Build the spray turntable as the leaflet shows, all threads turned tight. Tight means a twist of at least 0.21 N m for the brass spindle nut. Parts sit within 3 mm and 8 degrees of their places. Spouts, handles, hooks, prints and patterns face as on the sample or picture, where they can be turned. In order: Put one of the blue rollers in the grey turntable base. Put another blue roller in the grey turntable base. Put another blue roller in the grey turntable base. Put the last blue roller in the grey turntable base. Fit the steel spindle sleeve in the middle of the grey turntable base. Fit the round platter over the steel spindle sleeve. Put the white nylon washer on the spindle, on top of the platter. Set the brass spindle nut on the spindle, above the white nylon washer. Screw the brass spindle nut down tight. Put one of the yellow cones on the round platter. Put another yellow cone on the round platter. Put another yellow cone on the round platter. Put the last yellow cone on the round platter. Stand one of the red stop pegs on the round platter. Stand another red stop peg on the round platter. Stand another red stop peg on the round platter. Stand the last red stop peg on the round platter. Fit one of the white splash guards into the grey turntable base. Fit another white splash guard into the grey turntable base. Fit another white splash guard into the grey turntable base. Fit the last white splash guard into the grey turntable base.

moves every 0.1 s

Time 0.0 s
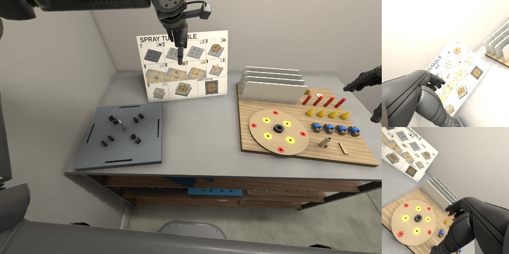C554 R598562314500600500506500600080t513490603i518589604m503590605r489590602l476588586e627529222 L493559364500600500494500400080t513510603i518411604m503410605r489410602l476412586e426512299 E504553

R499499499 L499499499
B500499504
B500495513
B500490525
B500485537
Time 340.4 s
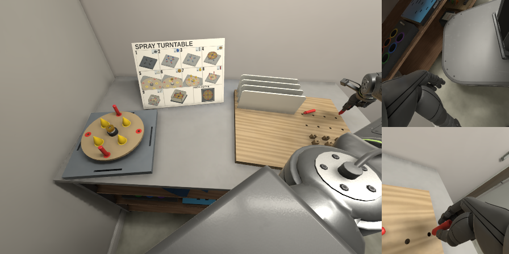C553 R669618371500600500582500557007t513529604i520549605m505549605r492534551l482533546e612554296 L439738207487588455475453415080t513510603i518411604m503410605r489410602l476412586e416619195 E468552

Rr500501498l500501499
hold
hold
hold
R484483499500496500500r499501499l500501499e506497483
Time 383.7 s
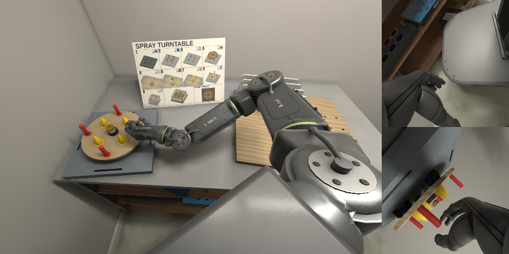C553 R449608338443501582418501443024t512521604i520558605m505558605r492534555l482533549e556572336 L440738207487588455475453415080t513510603i518411604m503410605r489410602l476412586e416618195 E468552

R524471508494511497500l500500501
R535479512491516495500
R542485515489519494500
R545490516487521494500e527483494
R546494516487522495500e527483494
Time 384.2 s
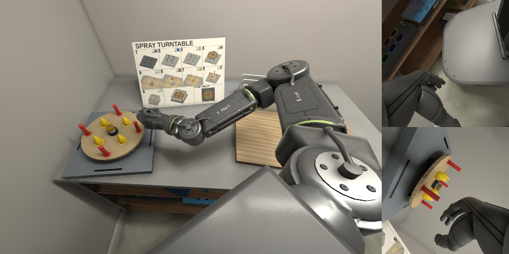C553 R462601344461514591408500460025t512521604i520558605m505558605r492534555l482533550e566563335 L440738207487588455475453415080t513510603i518411604m503410605r489410602l476412586e416618195 E468552

R547496516486522496500
R547498517486522497500
R547498517486522497500
R547499517486522498500
R547498518486522499500
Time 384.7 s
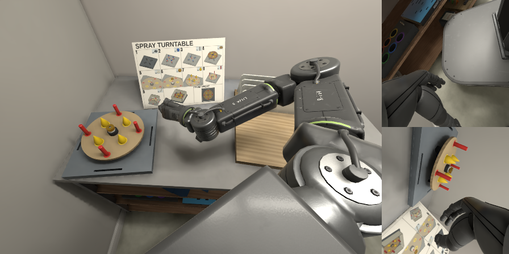C553 R484601352493536593400500493025t512521604i520558605m505558605r492534555l482533550e577559331 L440738207487588455475453415080t513510603i518411604m503410605r489410602l476412586e416618195 E468552

R547498518486522500500
R547499518486522501500
R546499518486522502500e525491484
R543499517487520502500
R536498514489517502500
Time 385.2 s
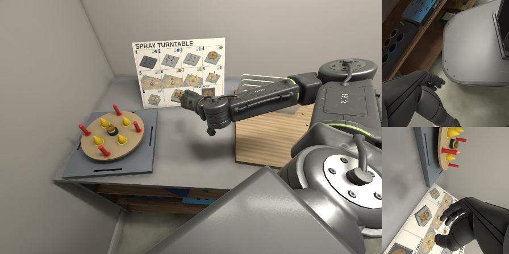C553 R503601360519553582402500522025t512521604i520558605m505558605r492534555l482533550e588556325 L439738207487588455475453415080t513510603i518411604m503410605r489410602l476412586e416619195 E468552

R526499510492512502500
R515499505
hold
hold
hold
hold
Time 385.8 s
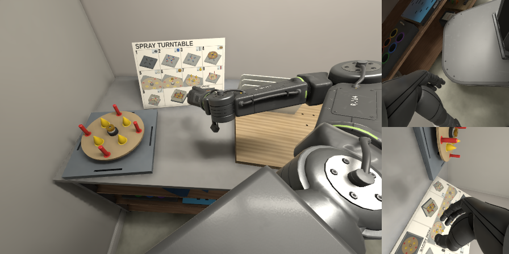C553 R508601362524558578404500530025t512521604i520558605m505558605r492534555l482533550e592555322 L440738207487588455475453415080t513510603i518411604m503410605r489410602l476412586e416619195 E468552

B502504500
B509513500
B516523499
B519527499
B515522499
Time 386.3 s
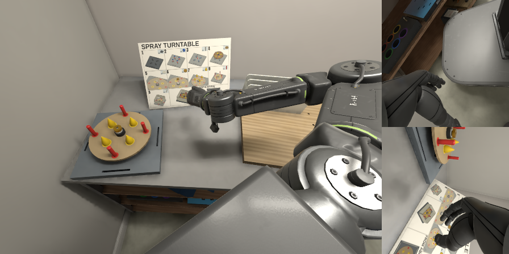C553 R507601362524558578404500530025t512521604i520558605m505558605r492534555l482533550e589555322 L438738207487588455475453415080t513510603i518411604m503410605r489410602l476412586e413619195 E468552

B507510500
hold
hold
hold
hold
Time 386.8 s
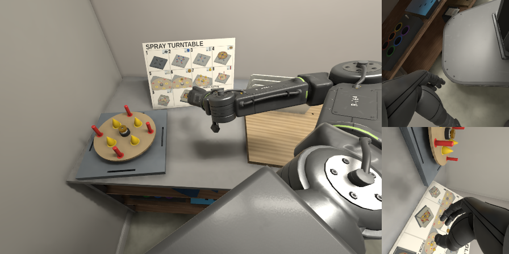C553 R508601362524558578404500530025t512521604i520558605m505558605r492534555l482533550e591555322 L439738207487588455475453415080t513510603i518411604m503410605r489410602l476412586e415619195 E468552

hold
hold
hold
hold
hold
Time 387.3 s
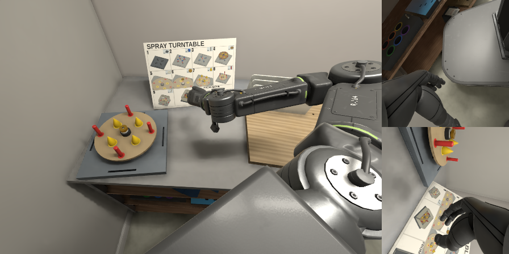C553 R508601362524558578404500530025t512521604i520558605m505558605r492534555l482533550e592555322 L439738207487588455475453415080t513510603i518411604m503410605r489410602l476412586e416619195 E468552

hold
R508496501498504501500t500502500i500497500m500497500
R519492503495508502500t500504500i500496500m500495500
R531491505492513504500i500496500
R540491507490517505500t500501500i500499500m501500500
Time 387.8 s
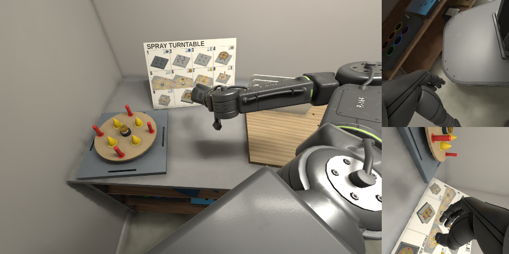C553 R513600363529562573407500536018t512524604i520555605m505554605r492534555l482533550e595555319 L440738207487588455475453415080t513510603i518411604m503410605r489410602l476412586e416619195 E468552

R545493508488519506500t501503499i500498499m500498499
R547494509488521507500t500500501i500499500m500499500
R547495509488521507500t500501500
R547495509489521508500t501507499i500497500m500497499r500500498l500500498
R548496509490521509500t500501500i500499500m501500500r500500501l500499500
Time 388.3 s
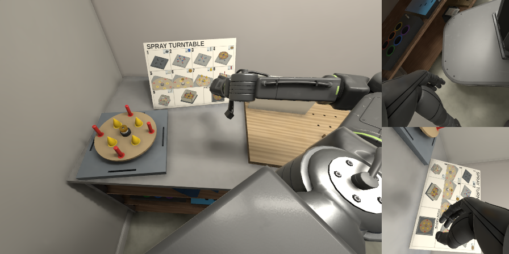C553 R532598367540576552421500561013t513527604i520553605m505552605r492534555l482533550e605554309 L439738207487588455475453415080t513510603i518411604m503410605r489410602l476412586e416619195 E468552

R549496509490521509500t500503500i500499500m500498500r499500500l501500500
R549497509491521510500t500497501i500501501m500502501r500500501l500500501
R549497509491521510500i500501500e512505476
R549497509492521511500e512505477
R549497509493521511500t500499500e511507477
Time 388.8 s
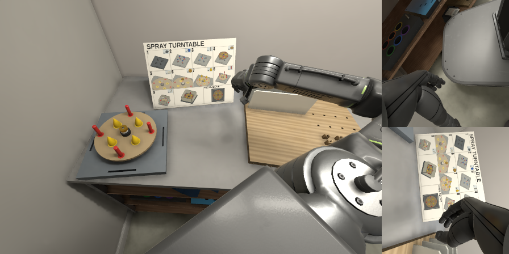C553 R550598370540586531439500580014t513526604i520553605m505553605r492534555l482533550e611555298 L439738207487588455475453415080t513510603i518411604m503410605r489410602l476412586e416619195 E468552

R549497509494521512500
R549498509494521512500
R549499509495521513500
R550499509496521513500
R550499508497520513500
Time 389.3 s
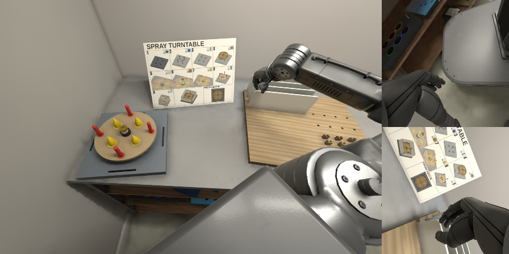C553 R569598374531595511465500594014t513526604i520553605m505553605r492534555l482533550e615557290 L439738207487588455475453415080t513510603i518411604m503410605r489410602l476412586e416619195 E468552

R550500508497520513500e504505487
R550501508498521513500e503507489
R550502508499521513500
R550504507500521513500
R548507507500520513500
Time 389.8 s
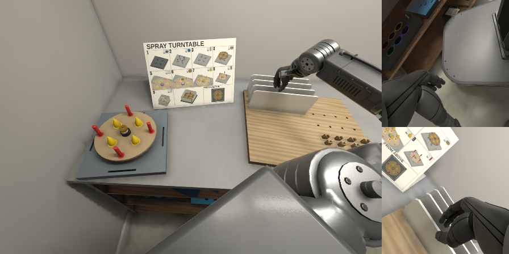C553 R591599378512599500497500600014t513526604i520553605m505553605r492534555l482533550e616560285 L439738207487588455475453415080t513510603i518411604m503410605r489410602l476412586e416619195 E468552

R541510505501517511500
R532512504501513508500
R520510502501508505500
hold
hold
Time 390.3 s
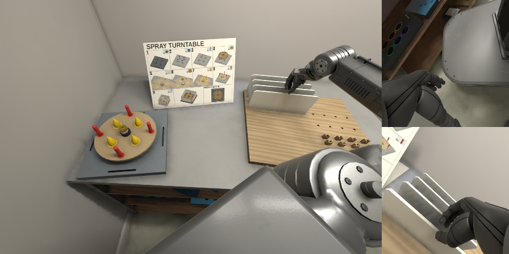C553 R603603380500600500513500599014t513526604i520553605m505553605r492534555l482533550e616560284 L439738207487588455475453415080t513510603i518411604m503410605r489410602l476412586e415619195 E468552

hold
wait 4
R498499499
hold
hold
hold
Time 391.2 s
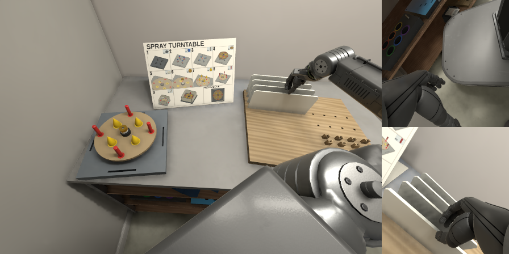C553 R603603380500600500514500599014t513526604i520553605m505553605r492534555l482533550e616560284 L439738207487588455475453415080t513510603i518411604m503410605r489410602l476412586e416619195 E468552

hold
R500509499
R500520500e499505501
R500527500
R500526500501501500500
R500518499
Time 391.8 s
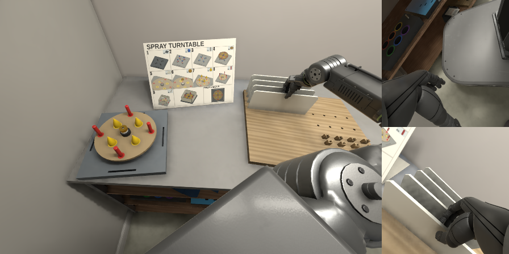C553 R603611381500600500514500599014t513526604i520553605m505553605r492534555l482533550e616562284 L439738207487588455475453415080t513510603i518411604m503410605r489410602l476412586e416619195 E468552

hold
hold
hold
hold
Rt500502500i500498500m500497500
R499499499t500505500i500496500m500495500
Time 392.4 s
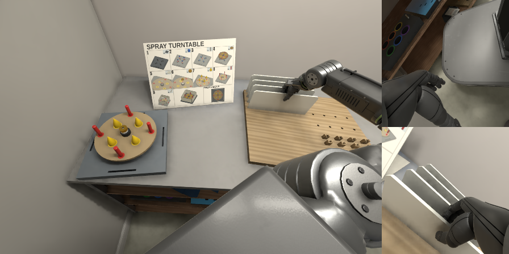C553 R603613381500600501515499599014t513526604i520553605m505553605r492534555l482533550e616562284 L439738207487588455475453415080t513510603i518411604m503410605r489410602l476412586e416619195 E468552

Rm500495500
Rt500504500i500496500m500495500
Rt500504500i500496500m500495500
Rt500504500i500496500m500494500
Rt500499500i500495500m500500499
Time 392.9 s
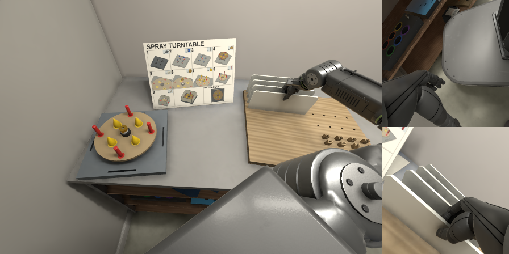C553 R603613381500600501515499599003t513531605i520547605m505546606r492534555l482533550e616562284 L439738207487588455475453415080t513510603i518411604m503410605r489410602l476412586e416619195 E468552

Rt500503499i500499500m500498499
Rt502519493i498494497m499491495r500500499l501500499
Rt504533483i497487493m498484491r500500497l501500498
R500498499t506540474i496481490m498480487
R499492499t506538475l500500498
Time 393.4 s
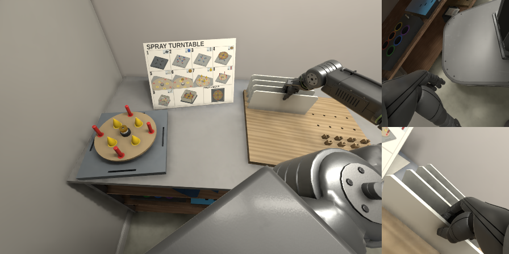C553 R603613381500600501515499599000t513533604i521545605m506545605r492534553l483533548e616562284 L439738207487588455475453415080t513510603i518411604m503410605r489410602l476412586e416619195 E468552

R499486499m497479487r500500498l500500498
R498480498500499500500i496481490r500500498
R494478497500498500500r500500498l501500498
R480478493500493500500
R464480489500486499500r500500498l500500498
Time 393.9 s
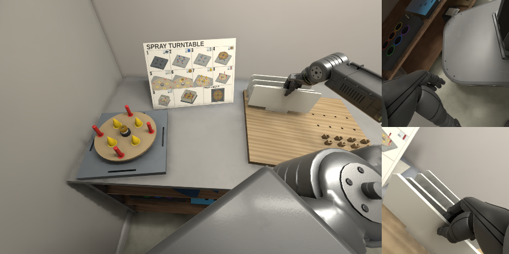C553 R601607380500600501512499599000t513533604i519546605m505545606r492534550l483533546e616561283 L439738207487588455475453415080t513510603i518411604m503410605r489410602l476412586e416619195 E468552

R450484485500481500500e501502496
R440488482500477500500e500502499
R436491480500475500500t505537476r499501498l500501499e500502500
R433493479500474500500e499500504
R433495479500474501500e498498508
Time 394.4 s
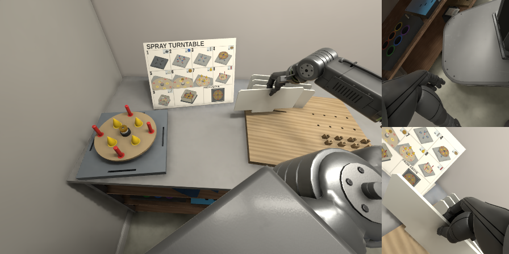C553 R579602373501600501482499598000t513533604i519546605m505545606r492534548l482534544e617561283 L439738207487588455475453415080t513510603i518411604m503410605r489410602l476412586e416619195 E468552

R432496479500474501500e497497512
R432497479500474501500e496498515
R432498479500474501500
R432498479500473501500
R433499479500473501500
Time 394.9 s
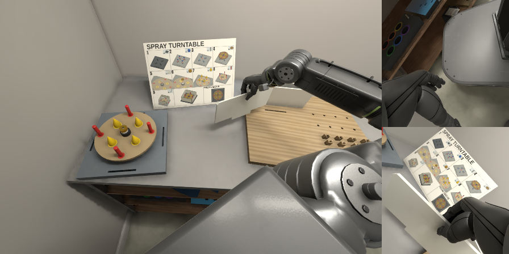C553 R552601365500600501448499586000t513533604i519546605m505545606r491535548l482534544e615560290 L439738207487588455475453415080t513510603i518411604m503410605r489410602l476412586e416619195 E468552

R433499479500474501500
R433499479500474501500
R432499479500474501500
R432499479500474501500
R432499479500474501500
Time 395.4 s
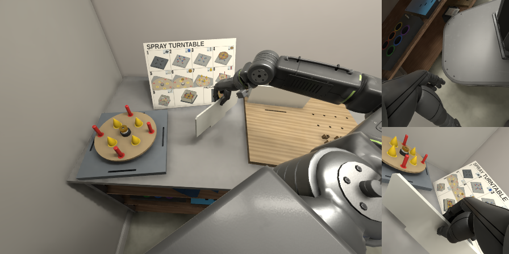C553 R525601357499600501421499561000t513533604i519546605m505545606r491535548l482534544e608555304 L439738207487588455475453415080t513510603i518411604m503410605r489410602l476412586e416619195 E468552

R432500479500474501500
R432499479500474501500
R433499479500474501500e457486543
R433499479500474502500
R433499479500474502500
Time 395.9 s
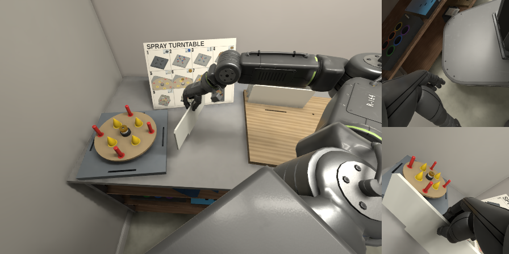C553 R498601348498600501404498529000t513533604i519546605m505545606r491535548l482534544e592550321 L439738207487588455475453415080t513510603i518411604m503410605r489410602l476412586e416619195 E468552

R433499479500474501500
R434500480500475501500
R442499482501478501500t504536477m498479486r500501499l500501499
R454499485500482501500
R471499490500488501500
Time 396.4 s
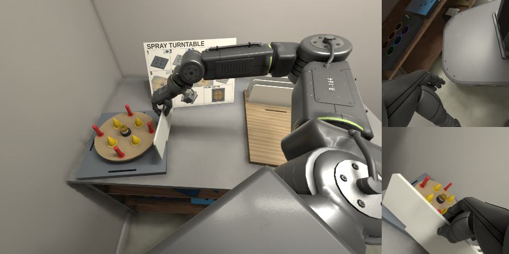C553 R474601341498600500400498496000t513533604i519546605m505545606r491535547l482535543e571547334 L440738207487588455475453415080t513510603i518411604m503410605r489410602l476412586e416618194 E468552

R485499494
hold
hold
hold
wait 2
R501499499
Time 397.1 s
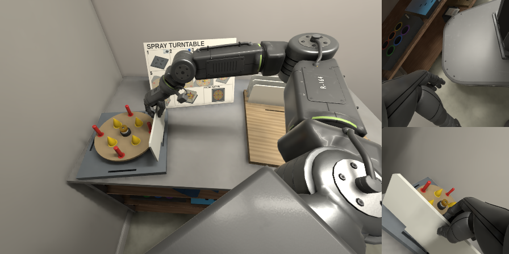C553 R470601339497600500400497491000t513533604i519546605m505545606r491535547l482535543e567547335 L440738207487588455475453415080t513510603i518411604m503410605r489410602l476412586e416618194 E468552

R502499500e502496499
hold
hold
hold
hold
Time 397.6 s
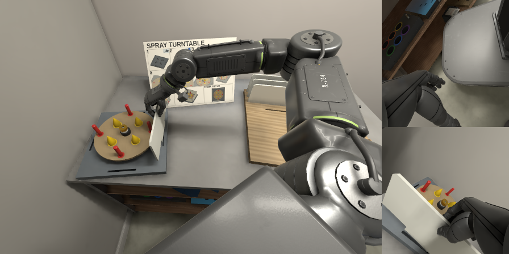C553 R470600340497600500400497491000t513533604i519546605m505545606r491535547l482535543e568546335 L440737207487588455475453415080t513510603i518411604m503410605r489410602l476412586e415618194 E468552

R499508496504496500500
R498515495507492500500
R498517495
R499513497
R500509497502498501500
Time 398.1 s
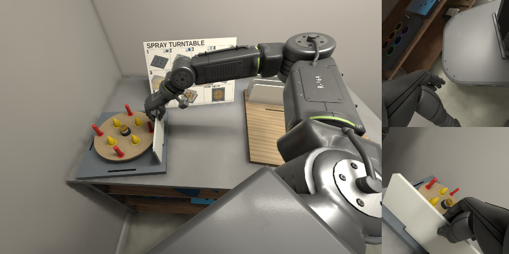C553 R470605339497600505401497484000t513533604i519546605m505545606r491535547l482535543e566547336 L440737207487588455475453415080t513510603i518411604m503410605r489410602l476412586e415618194 E468552

R501507496
R501505496
R500504496499500500500
R500504499497500500500
R500504503495500500500t503536477m498479485r500501500
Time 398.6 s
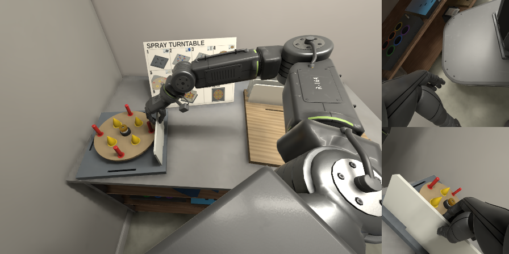C553 R470608338496600504401497484000t513533604i519546605m505545606r491535547l482535543e566549336 L440737207487588455475453415080t513510603i518411604m503410605r489410602l476412586e415618194 E468552

hold
hold
R500499500499500500500
hold
hold
hold
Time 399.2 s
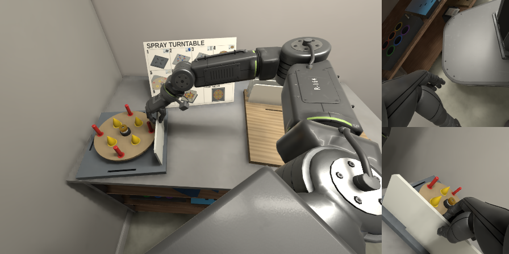C553 R469608339496600501401496484000t513533604i519546605m505545605r492536547l482535543e566550336 L440737207487588455475453415080t513510603i518411604m503410605r489410602l476412586e415618194 E468552

R502502502498500501500
R503505503497500502500
R504507503497501503500
R504507501
R503505500499500502500
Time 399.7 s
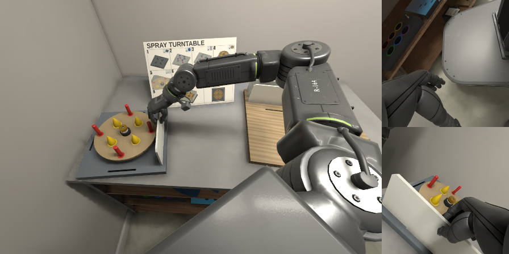C553 R470610340494600498401494484000t513533604i519546605m505545605r492536547l482535543e567552336 L440737207487588455475453415080t513510603i518411604m503410605r489410602l476412586e415618194 E468552

hold
hold
hold
hold
Rt501520491i498490495m499488493
Rt500499500i500499500m500499500
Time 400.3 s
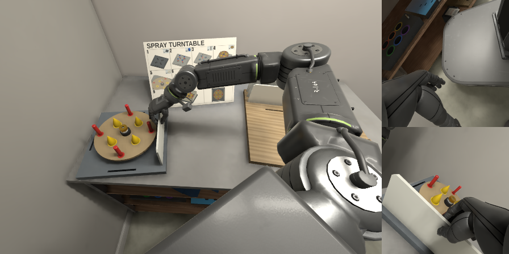C553 R471611340493600497402492484000t513533604i519546605m505545605r492536547l482535543e568552336 L440737207487588455475453415080t513510603i518411604m503410605r489410602l476412586e415618194 E468552

Ri500501500m501501500
Rt500499500i500502500m501502500
Rt500499500i500502500m500502500
Ri500503500m500503500
Rt500495500i500506500m500507500r500499503l500499503
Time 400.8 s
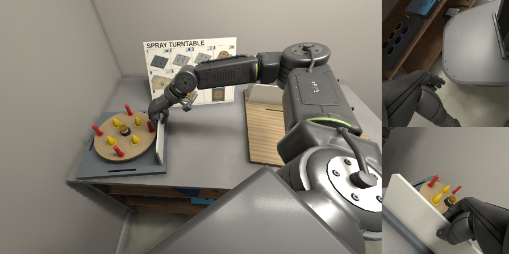C553 R471611340493600497402493484006t513530605i519549605m505548606r492536547l482535543e568552336 L440737207487588455475453415080t513510603i518411604m503410605r489410602l476412586e415618194 E468552

Ri500505500m500506500
Ri500502500m500503500r500498506l500499505
Rt500499500r500500503
R500494499r500500503
R500485499r500500502l500500501
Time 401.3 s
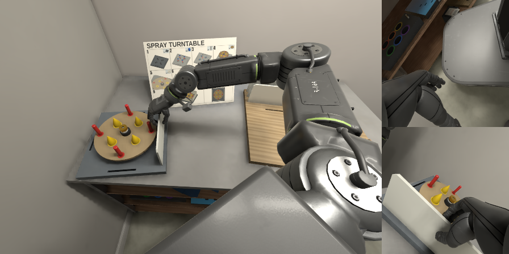C553 R471611340493600497402493484015t513525605i519553605m505553606r492535553l482534548e568552336 L440737207487588455475453415080t513510603i518411604m503410605r489410602l476412586e415618194 E468552

R503476500500501500500l500500501
R508470501500503500500e510487496
R519472505500507499500r500500501l501500501e519487492
R535477511500514499500r500499501l501499501e535489484
R549483516500519499500
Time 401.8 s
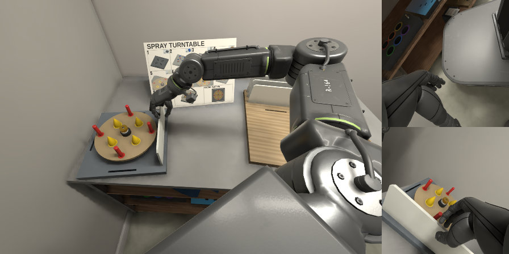C553 R474602341493600498401493489014t513526605i519553605m505553606r492534555l482533549e574549333 L440738207487589455475453415080t513510603i518411604m503410605r489410602l476412586e416618195 E468552

R557488519500523499500
R560491520500524499500
R561494520500524499500
R561495521500524499500
R561496520500524499500
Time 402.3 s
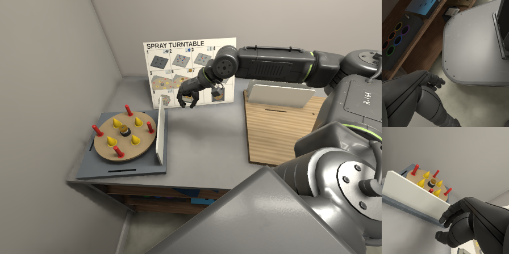C553 R499598351494600500403494524014t513526605i519553605m505553606r492533555l482533550e594550320 L439738207487588455475453415080t513510603i518411604m503410605r489410602l476412586e416618195 E468552

R560497520500524499500
R561498520500524498500
R561498521500524498500
R561498521500525498500
R561498521500525498500
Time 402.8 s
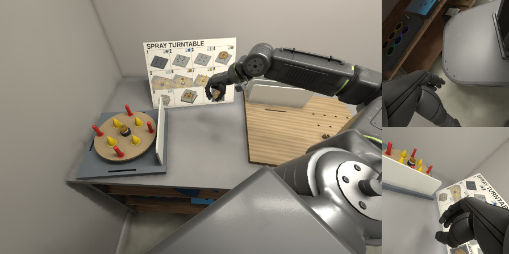C553 R521597359495600502415495552014t513526605i519553605m505553606r492533555l482533550e607554305 L439738207487588455475453415080t513510603i518411604m503410605r489410602l476412586e415618195 E468552

R561498520500524499500e516509469
R561499520499524499500e515510471
R560499520499524499500
R560500520499524498500
R560499521500525498500
